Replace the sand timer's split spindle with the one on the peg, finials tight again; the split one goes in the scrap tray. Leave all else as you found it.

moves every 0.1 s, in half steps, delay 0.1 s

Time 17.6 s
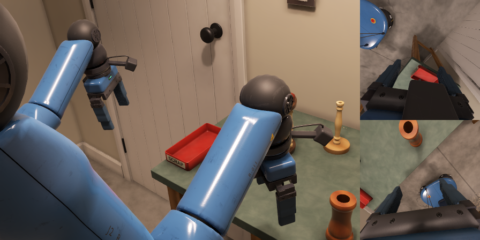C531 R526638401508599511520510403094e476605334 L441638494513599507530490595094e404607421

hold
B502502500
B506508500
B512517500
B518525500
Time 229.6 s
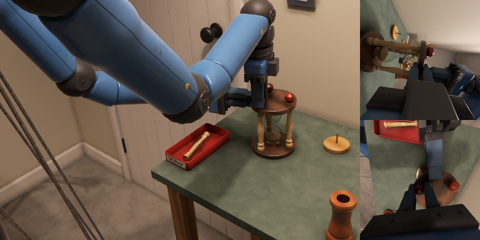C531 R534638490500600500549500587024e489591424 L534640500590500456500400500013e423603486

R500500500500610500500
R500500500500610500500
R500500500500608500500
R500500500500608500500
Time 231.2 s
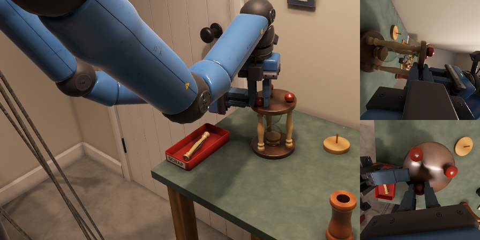C531 R534638490500600500593500464028e489591425 L534640500590500456500400500013e423603486

hold
R500498500500476500500
R500498500500434500500
R500500500500404500500
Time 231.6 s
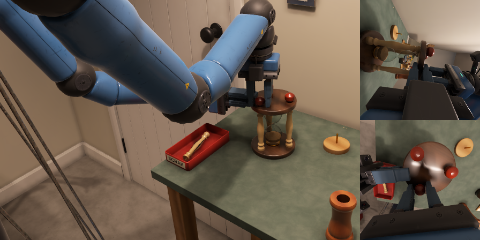C531 R534638490500600500596500471031e489591425 L534640500590500456500400500013e423603486

R500500500500396500500
R500500500500396500500
R500498500500394500500
R499498498500394500500
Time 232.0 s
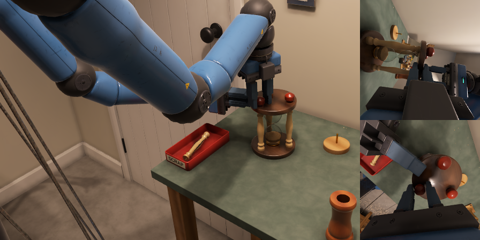C531 R534638490500600500589500545031e489591425 L534640500590500456500400500013e423603486

R499500498500396500500
R500500500500396500500
R500498500500394500500
R500498500500418500500
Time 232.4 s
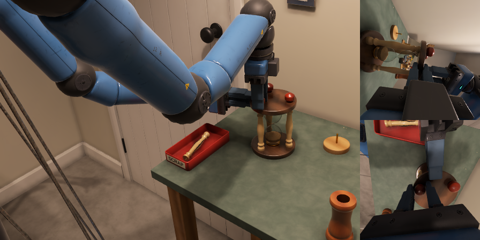C531 R534638490500600500529500596031e489591424 L534640500590500456500400500013e423603486

R500500500500462500500
hold
hold
R499500498500502500469
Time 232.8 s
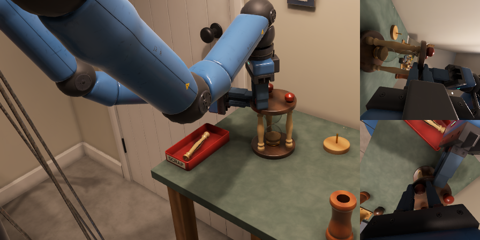C531 R534638490500600500491500600031e489591424 L534640500590500456500400500013e423603486

hold
hold
R500498500
hold
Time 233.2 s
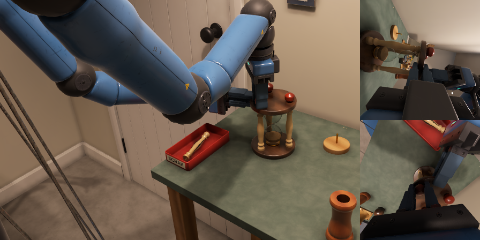C531 R534638490500600500492500600023e489592424 L534640500590500455500400500013e423603486

hold
R500498500500524500500
R500498500500568500500
R500498500500598500500
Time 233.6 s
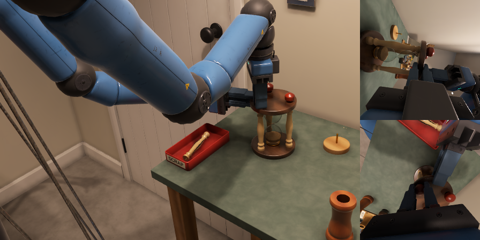C531 R534638490500600500507500600022e489591424 L534640500590500455500400500013e423603486

R500498500500606500500
R500498500500608500500
R500498500500608500500
R500498500500608500500
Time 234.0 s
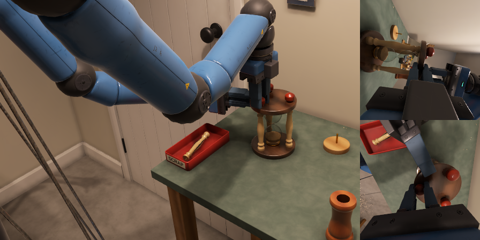C531 R534638490500600500578500563022e489591424 L534640500590500456500400500013e423603486

R500498500500606500500
R500498500500584500500
R500498500500542500500
hold
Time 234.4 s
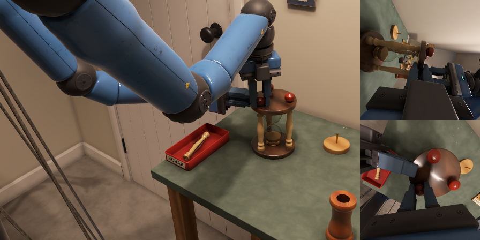C531 R534638490500600500600500502022e489591425 L534640500589500455500400500013e423603486

hold
R500498500500502500511 L499500498500498500516
hold
hold
hold
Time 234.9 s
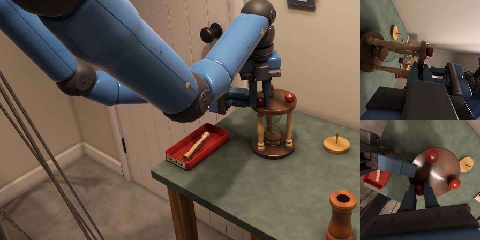C531 R534638490500600500600500501022e489591425 L534640500589500455500400500013e423603486

hold
R499500498
R499498498 L498498501
R499486498 L489498506
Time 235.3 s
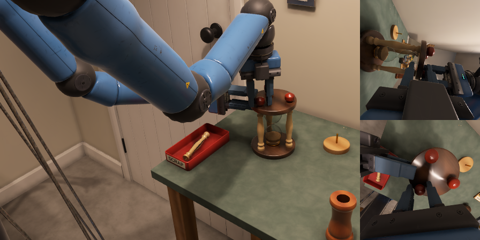C531 R534638490500600500600500500033e489591425 L533640500590500456500400500029e423603486

R499470496502500499540 L477498512500500500540
R507458480508504494540 L455494523500500500540
R515454459513508488540 L437488532500500500540
R520460440520512483532 L433474530500500500540
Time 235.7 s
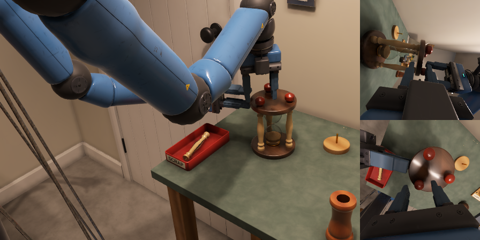C531 R535632488502600503600498499062e489593423 L528640503590500456500400500029e419604485

R524472428525514479500 L439464528500500500540
R527478425526514478500 L455470521500500500540
R526480434523512481500 L474482512500500500532
R519484451516508485500 L489492506
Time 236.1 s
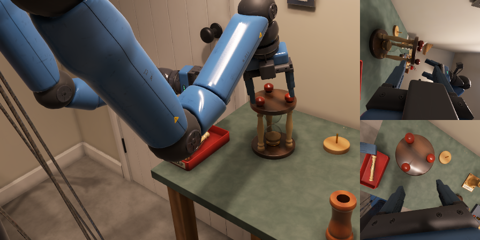C531 R540625474518596519598485487086e483602407 L515634510590501456501400500076e409607481

R513490470510506490500
R506496488
hold
R500500500500500500500
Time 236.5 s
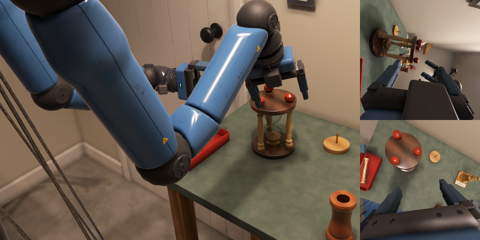C531 R543622466526593527596478481094e478605400 L513633510590501456501400500094e408608481

hold
hold
hold
hold
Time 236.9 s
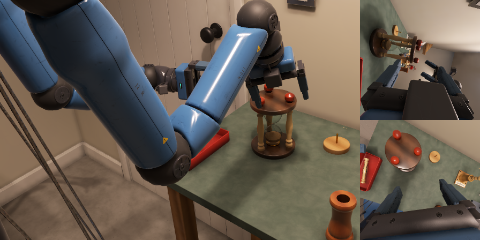C531 R543622466526593527596478481094e478606400 L513633510590500456501400500094e409608481

hold
hold
hold
hold
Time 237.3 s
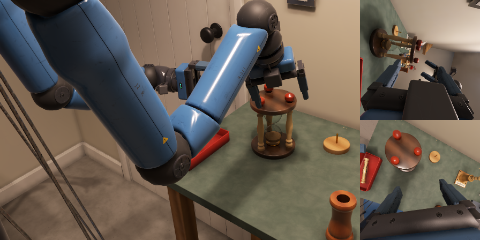C531 R543622466526593527596478481094e478606400 L513633510590500456501400500094e409608481

hold
hold
hold
hold
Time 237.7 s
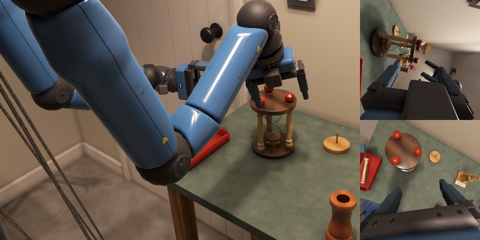C531 R543622466526593527596478481094e478605400 L513633510590500456501400500094e409608481

done
